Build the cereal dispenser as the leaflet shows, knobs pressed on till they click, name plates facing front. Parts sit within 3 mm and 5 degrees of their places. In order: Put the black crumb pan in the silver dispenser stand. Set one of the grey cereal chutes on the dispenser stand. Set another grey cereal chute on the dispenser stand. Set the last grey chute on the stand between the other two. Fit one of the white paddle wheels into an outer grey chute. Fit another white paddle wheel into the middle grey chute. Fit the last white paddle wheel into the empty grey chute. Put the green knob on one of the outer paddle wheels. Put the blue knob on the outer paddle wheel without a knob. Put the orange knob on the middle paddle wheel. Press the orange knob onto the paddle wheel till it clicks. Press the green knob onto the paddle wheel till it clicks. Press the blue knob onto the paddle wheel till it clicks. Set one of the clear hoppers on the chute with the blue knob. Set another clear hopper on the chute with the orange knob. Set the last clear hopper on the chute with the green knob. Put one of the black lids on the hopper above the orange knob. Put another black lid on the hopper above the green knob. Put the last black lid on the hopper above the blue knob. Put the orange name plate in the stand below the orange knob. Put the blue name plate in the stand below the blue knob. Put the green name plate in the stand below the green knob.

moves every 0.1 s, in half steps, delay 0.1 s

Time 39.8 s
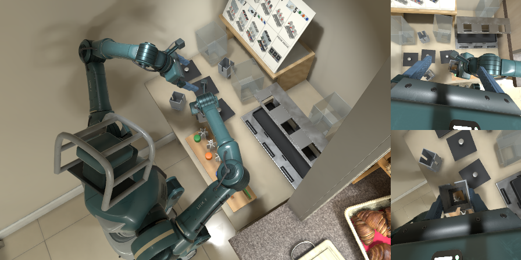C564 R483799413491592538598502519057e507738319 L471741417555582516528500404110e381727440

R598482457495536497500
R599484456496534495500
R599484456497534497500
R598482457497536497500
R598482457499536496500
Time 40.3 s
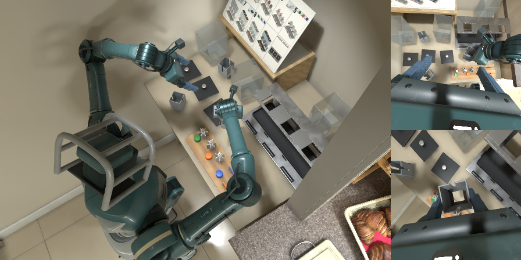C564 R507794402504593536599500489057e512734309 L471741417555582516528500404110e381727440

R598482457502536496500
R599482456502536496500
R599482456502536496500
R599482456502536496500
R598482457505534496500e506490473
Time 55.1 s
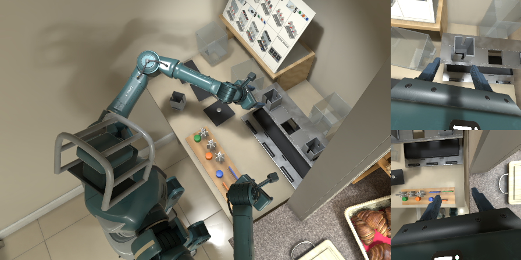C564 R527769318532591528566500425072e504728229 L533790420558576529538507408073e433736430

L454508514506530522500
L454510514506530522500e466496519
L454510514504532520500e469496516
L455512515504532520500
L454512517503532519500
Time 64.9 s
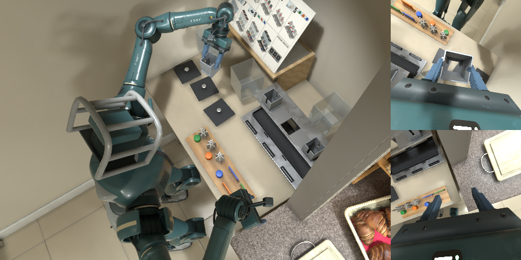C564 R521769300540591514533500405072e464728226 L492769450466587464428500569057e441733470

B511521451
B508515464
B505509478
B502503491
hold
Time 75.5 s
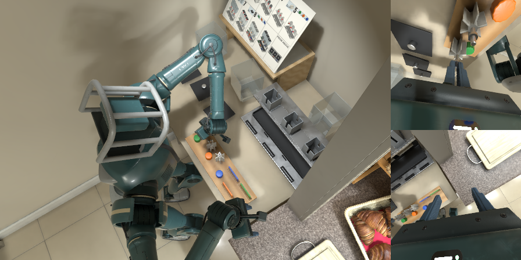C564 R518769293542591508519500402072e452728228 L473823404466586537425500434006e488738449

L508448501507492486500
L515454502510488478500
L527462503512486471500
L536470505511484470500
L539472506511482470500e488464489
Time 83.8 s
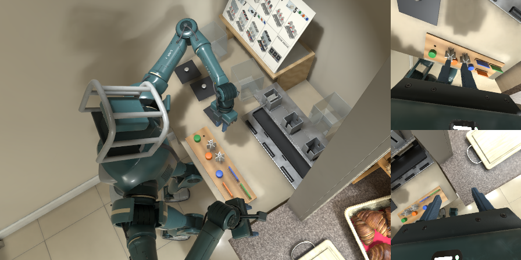C564 R518769293542591508519500402072e452728228 L493809396484596477567494426025e466745473

L468518488484498530500
L474522491485498526500
L482526495490498516500
L492524497495498510500
L497514500
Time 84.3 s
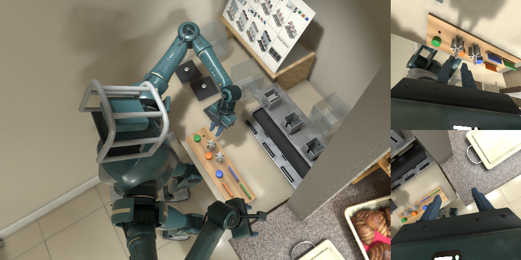C564 R518769293542591508519500402072e452728228 L487815393464587465569500428025e467752474

L500506500
hold
L500500500
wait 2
L493510492
L488522486
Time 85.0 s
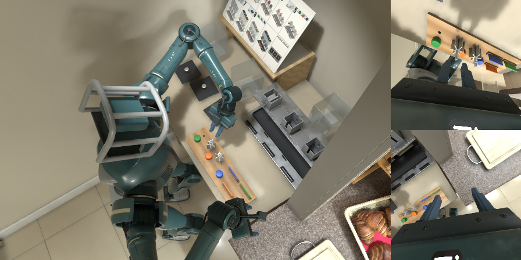C564 R518769293542591508519500402072e452728228 L486816393464587465569500428025e467752474

L480540480498500501500
L477550477
L484538485
L493518492
L497506497
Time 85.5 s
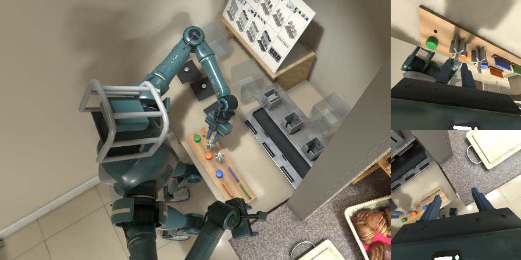C564 R518769293542591508519500402072e452728228 L482825388463586465569500428025e470756472

hold
hold
L500500500499500498474
hold
L500500500500500500500
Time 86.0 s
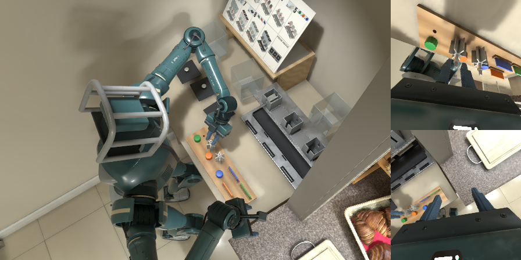C564 R518769293542591508519500402072e452728228 L482826388464586464569499428015e470756472

hold
hold
hold
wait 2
L500496500
L500490500
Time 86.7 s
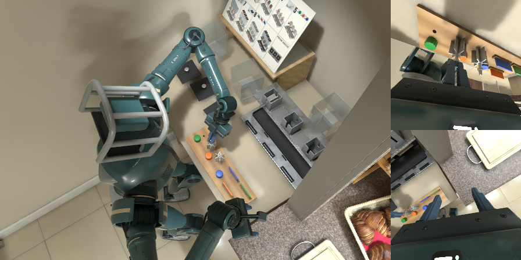C564 R518769293542591508519500402072e452728228 L482826388464586464569500428006e470756472

L500472500
L504454502500500497500e493474501
L518442500506502489500
L531436499513502478500
L541442499516502473500
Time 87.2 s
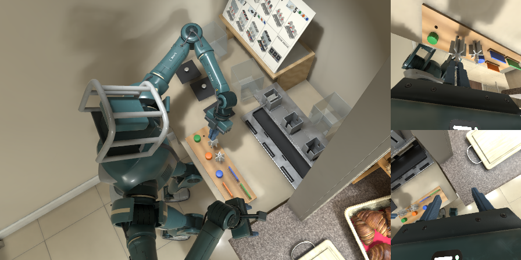C564 R518769293542591508519500402072e452727228 L485813388471590469569497427006e469748472

L545450500516504470500
L548456500518504469500
L551458501521504469500
L551460501521504469500
L552460499519504470500
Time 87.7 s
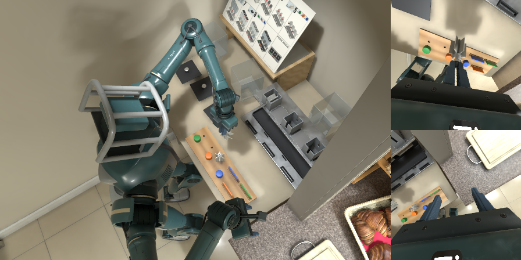C564 R518769293542591508519500402072e452727228 L497802388495599485565492424006e472740467

L554460501519502470500
L555460502519502470500e511456467
L555462500522504470500
L558464500522504470500
L558466500522504470500
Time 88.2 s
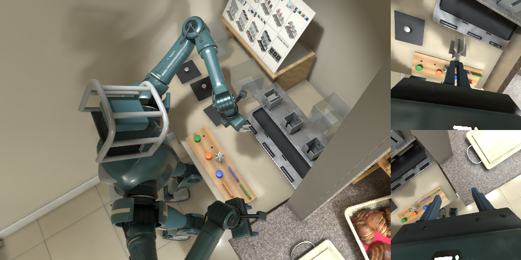C564 R518769293542591508519500402072e452727228 L512792388523597503559489420006e476728459

L559468501522504470500
L561472500523504472500
L564474500523502472500
L562476499523502472500
L562478499523502472500e514480456
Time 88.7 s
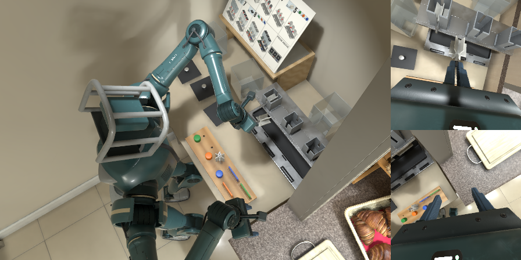C564 R518769293542591508519500402072e452727228 L530784388550584523554491416006e482721446

L565482499523502472500e515482453
L565488499523502472500
L565492499524502473500
L562498499524502473500
L558510497523502475500
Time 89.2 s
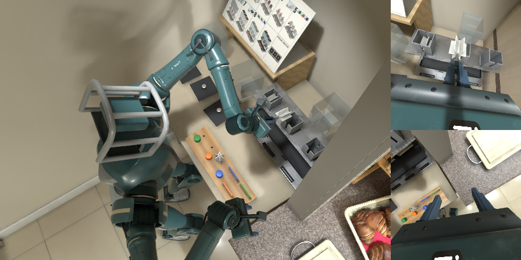C564 R518769293542591508519500402072e452728228 L546781388567564538551496414006e486719435

L550520496518502479500
L531526499511500488500
L513526499506500495500e513512481
L503518500e505504490
hold
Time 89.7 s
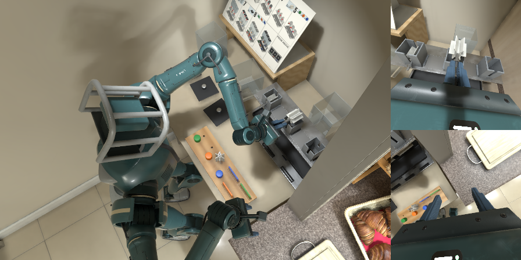C564 R518769293542591508519500402072e452727228 L555787387575550544551500414006e492723425

hold
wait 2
L497500500497500500500
L496504501
L497510503497500500500
L498518501
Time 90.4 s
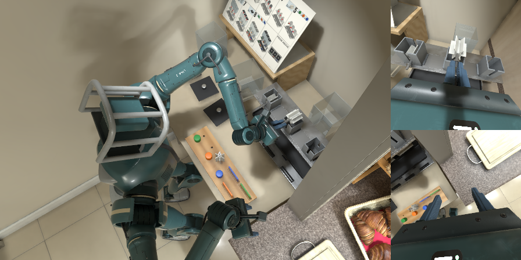C564 R518769293542591508519500402072e452728228 L555787388575550543551499414006e492723426

L499530498
L499540498
L499544498
L499544498500502500500
L499544498e511520488
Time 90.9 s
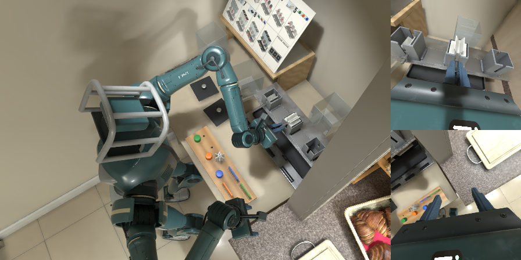C564 R518769293542591508519500402072e452728228 L554797387575551543550499414006e495729424

L500540500
L502528499
L500516500
L499508498
hold
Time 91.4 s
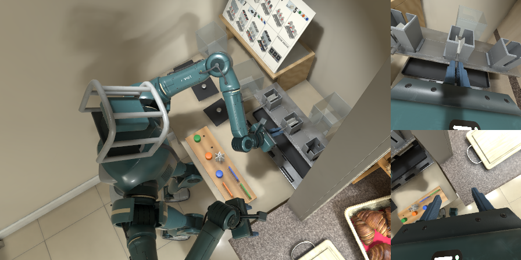C564 R518769293542591508519500402072e452728228 L555804387575551543550498413006e497732423

hold
L500504500498500501514
hold
hold
hold
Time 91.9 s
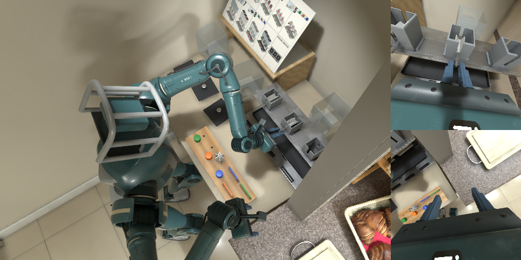C564 R518769293542591508519500402072e452728228 L555805387575550543550498414020e497733422

hold
L500498500
hold
hold
hold
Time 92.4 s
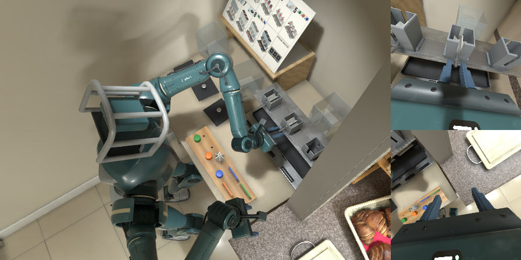C564 R518769293542591508519500402072e452728228 L554805387575551543550498414020e497733422

hold
hold
R496506511501500502494 L489496494
R494514527503502503500 L477492488
R488524547504506510494 L467484492500502503500
R484534567507510518494 L462474502499506508500
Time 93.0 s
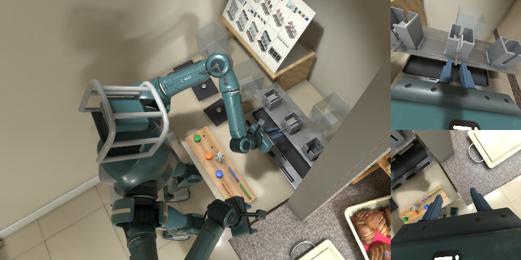C564 R517771297540591508517501402063e456725231 L551803386575551542550498413020e496731423

R481540578511514525494e552466547 L467462523499514517500
R478542581512516529494e556468555 L475454541498520523500
R477542584512516529494e558476558 L481450554497524524500
R476542585511516530494 L483452560497526527500
R474542583509516532494 L487452562497528527500e424502617
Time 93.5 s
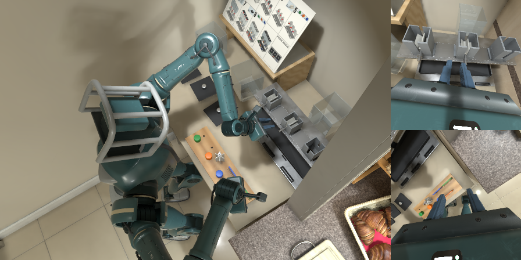C564 R512781316521597512503512401051e468719243 L544793393572562531537504407020e486722439

R476542582508518530494 L490452562495528525500e423520610
R476540582508518530494 L491452566496528522500e422520590
R476540582506516532494 L493452565496528522500
R475540580505516530494 L493452565496530522500
R476540582504518531494 L493452565496532520500
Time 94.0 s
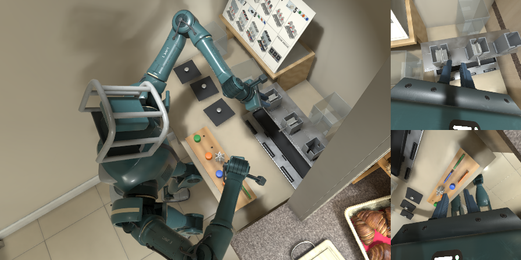C564 R505793340492598518481516403033e487720264 L541778412560579508507505400020e461727469

R476540579502518533494 L492452560495530518500
R478542578501516531496 L492458555495526515500
R478544575501516531500 L496468544498518510500
R477546574498516531500 L497480530500508506500
R478550567498514528500 L499488514
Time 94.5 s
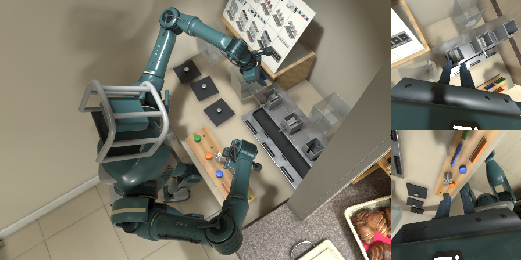C564 R499805361466592521462507408026e499732284 L539767426550586492485500401020e453732476

R483554557498512523500
R491546535499508514500
R496532514
R500516503
L500500500500502500500
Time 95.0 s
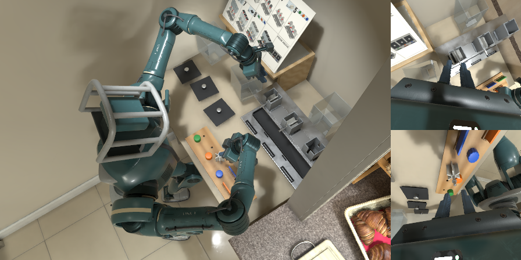C564 R496816372455586523455500411026e502741292 L539766427549587492485500401020e453732476

hold
hold
hold
R502512499
R498528501
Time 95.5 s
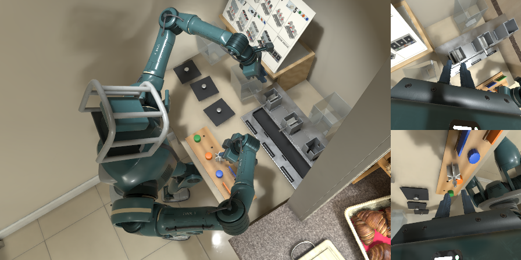C564 R496816372456587523455500411026e503742292 L539766427549587492484500401020e452732476

R488546508
R476552513
R479538510
R491518505
R498506501
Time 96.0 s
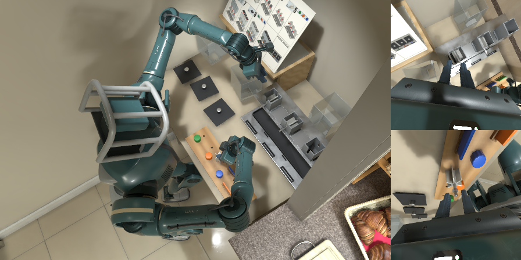C564 R493827374456587523455500411026e504747296 L539767427549587492484500401020e452732476

hold
hold
R500500500500500500474
hold
hold
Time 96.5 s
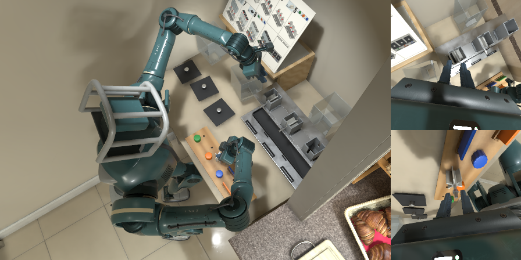C564 R492827374456587523455500411014e504747296 L539766427549587492484500401020e452732476

hold
hold
hold
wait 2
R500496500
R500490500
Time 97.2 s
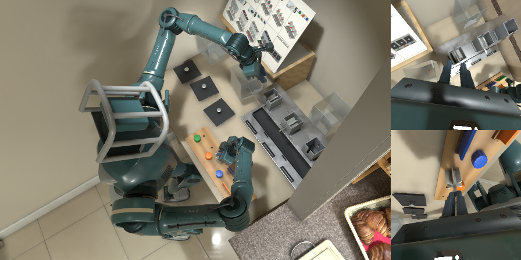C564 R492827374456587523455500411006e504747296 L539766427549587492484500401020e452732476

R500470500
R502454499502500496500
R509448498506496489500
R517454496510492484500
R535462491513490478500
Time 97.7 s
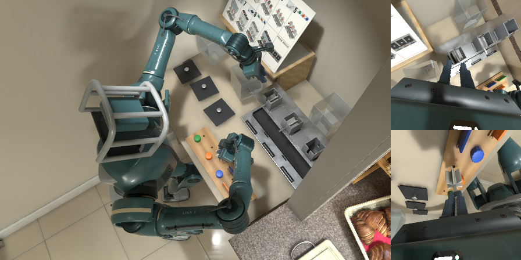C564 R494816373461589525458507410006e502739292 L539766427549587492484500401020e452732476

R548470485515490474500
R554474482515488471500
R556474483514488467500e486470469
R556472483514488467500e485470471
R556472483512486468500
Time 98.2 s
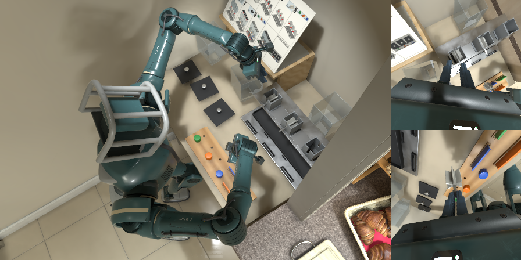C564 R508809369484593534473529408006e499732283 L539766427549587492484500401020e452732476

R558472481509486468500
R558470481508488467500
R556470483508488467500
R556470483507488465500
R557470480507488465500
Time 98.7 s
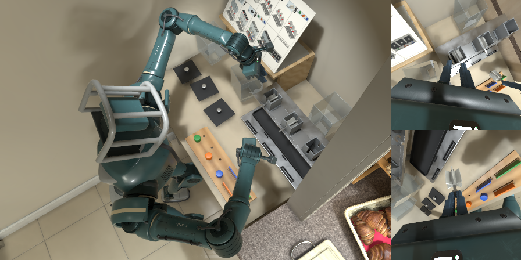C564 R522801364505592540493540409006e496728277 L539766427549587492484500401020e452732476

R555470481504486465500
R556470483502488466500
R556468483502488466500
R558468481501490465500
R558468481500490463500
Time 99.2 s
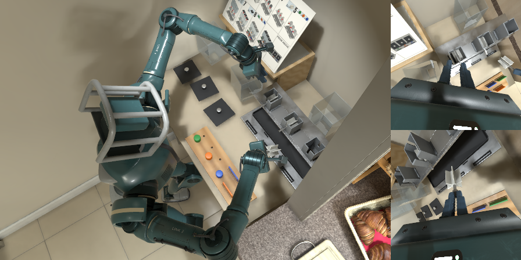C564 R539792359531584545520540411006e492725269 L539766427549587492484500401020e452732476

R558468484498490464500
R559470486498490464500e490486495
R559470486497492463500
R559470488495492464500
R560472493494492466500
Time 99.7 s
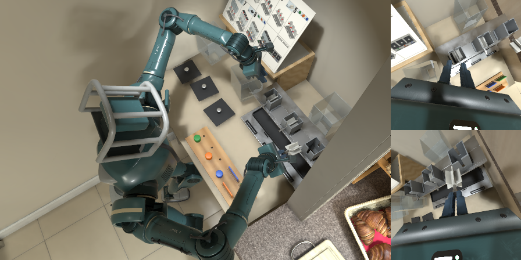C564 R555784354553571546540527412006e490722268 L539766427549587492484500401020e453732476

R561474497493494464500
R561480506493496464500
R558488515493496464500
R552510521494496468500
R544528520495498473500
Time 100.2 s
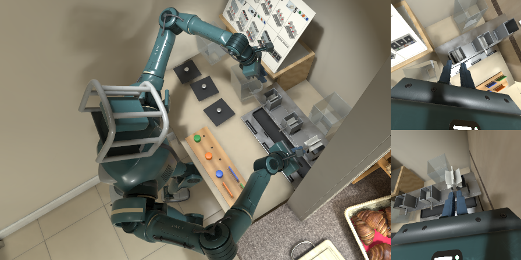C564 R571781357571554545550506414006e494726273 L539766427549587492484500401020e452732476

R525534513496500483500
R508528503498500491500
R502516499
hold
R500500500
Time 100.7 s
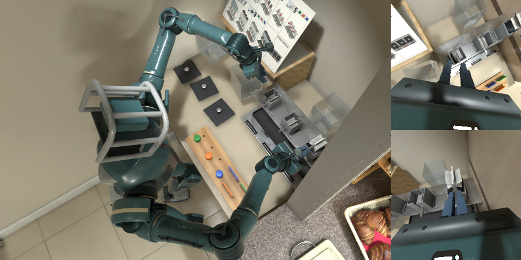C564 R574787358575550544551500414006e498734274 L539766427549587492484500401020e452732476

hold
hold
R496502501e498494501
R493504501499498498500
R493508501
R499516498
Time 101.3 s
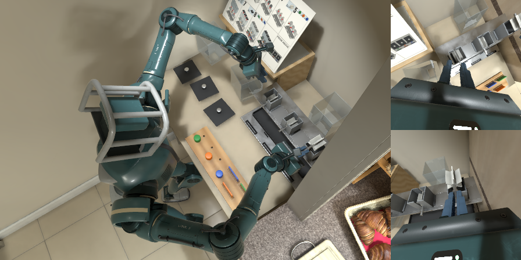C564 R573788359575550544552499414006e498734274 L539766427549587492484500401020e452732476

R500528500
R500538500
R500544497
R500544497500502500500e508532501
R500542500e507530502
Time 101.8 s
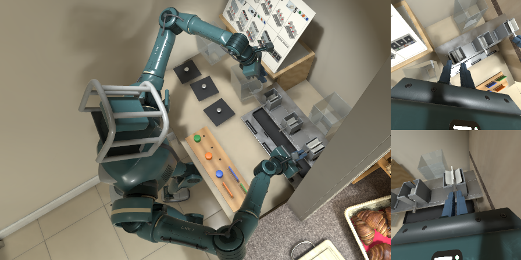C564 R573797358575550544551499414006e499741273 L539767427549587492484500401020e452732476

R500538500e507530502
R500530500e504524499
R500518500
hold
hold
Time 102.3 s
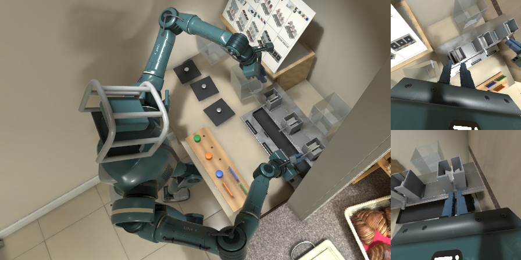C564 R573805358575550544551499414006e501748273 L539766427549587492484500401020e452732476

R500502500500500500514
hold
hold
hold
hold
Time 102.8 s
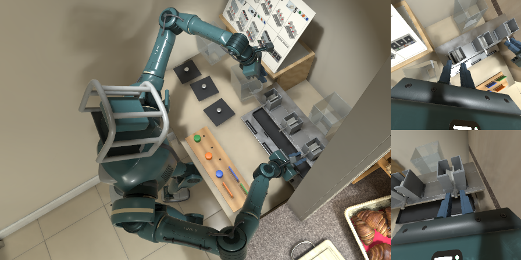C564 R573805358575550544551499414020e501748273 L539766427549587492484500401020e452732476

hold
R489496494 L490508495500500500527
R474490485 L478520490501500504500
R454478471498500504500e481468463 L457538482502498511500
R438468459495500510500e472444456 L439554473503500521500e497498500
R425458451491500514500e461424455 L426564469505500530500
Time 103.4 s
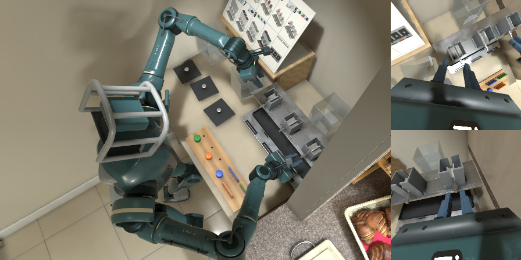C564 R567803355574551544551499414020e499745269 L534771425546589493484500401041e452733477

R420452448487498519500e449410460 L420568466505500536500
R421448446487498522500e439404466 L417572466504500539500
R421444446487500522500e435420462 L417570466506500537500
R421442446486500520500e434442454 L417568466506500537500
R423442445486500520500 L417568466506500537500e535508485
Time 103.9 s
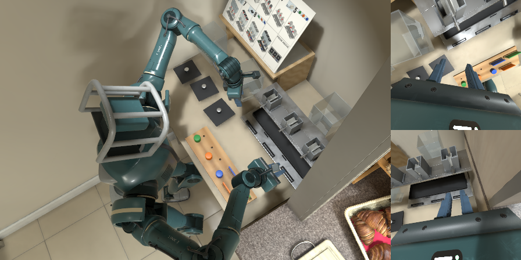C564 R544788340564567538551500414020e481721254 L511791416512599498484500401047e457732474

R423442445486500523500 L417568466506500537500e542522487
R421442446486500523500 L419566468505500536500e544518483
R420442448487500522500 L419566468505500536500e546512476
R421442446487500522500 L420568466505500536500e552512468
R427442450489500520500 L421570468506500537500
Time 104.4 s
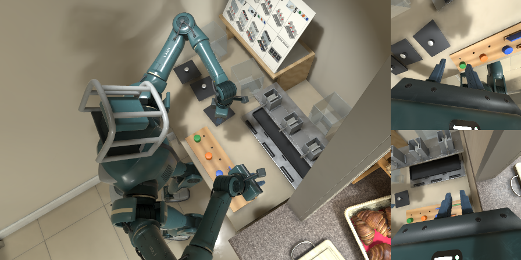C564 R523772326550582529551500414020e463714243 L488810407478598504484500401047e469736468

R434448454490500516500 L426570469505500536500e557544468
R450462467494500511500e473514476 L435572474504500531500e553560472
R470476481495500507500e493520480 L448570479504500526500
R488488489 L471554488502500514500
L490536495
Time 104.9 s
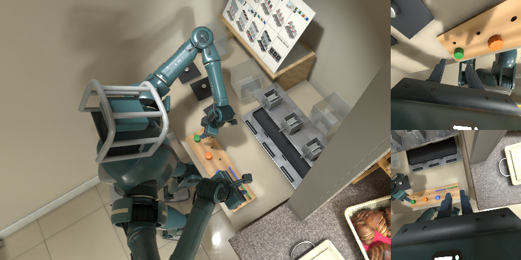C564 R510762317541588524551500414020e456716237 L472827400452588508484500401047e481746461

L497516500500498500500
hold
L500500500500500500500
hold
L500500500
hold
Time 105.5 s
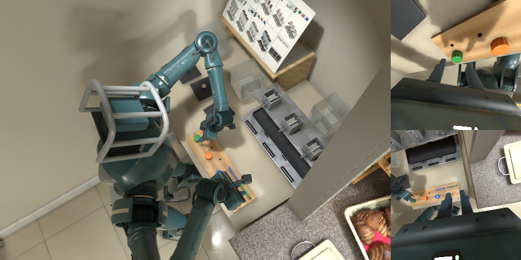C564 R510761317540588524551500414020e456717236 L470832399450587508485500401047e483749460

hold
L496508498
L490520498498500501500
L482536500e500540506
L474548501498500501500e500548506
L473546502e500540503
L479536503e498532504
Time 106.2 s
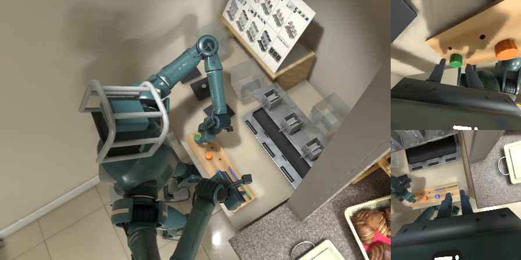C564 R510761317540588524551500414020e456717236 L467839399450586507485499401047e483756460

L489522502e494528505
L494510500e492524507
L496508501500500500460
L496508501498500501460
L497508500498500501460
